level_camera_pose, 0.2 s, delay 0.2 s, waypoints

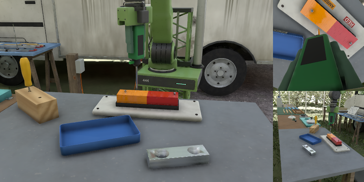R -3 159 791, 2 100 0, 72 -1 70, 41. Base. Camera 383, 0 35 94, 100 1 0
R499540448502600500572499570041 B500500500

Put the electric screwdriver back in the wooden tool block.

R472539446500600499571501570032
